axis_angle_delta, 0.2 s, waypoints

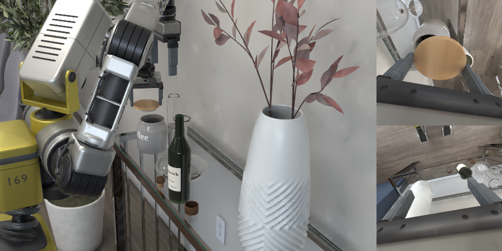R 341 3 1238, 0 0 -100, 0 100 0, 110. L 502 538 924, 5 16 -99, -95 32 0, 98. Camera -185 -1203 1627, 41 82 -39, 90 -44 1

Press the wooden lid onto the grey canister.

right position: 0.0 0.0 0.0; rotation: 0.19 0.98 0.01 0.1
left position: 2.6 1.1 0.7; rotation: 0.12 0.01 -0.99 4.0; gripper: 8.8
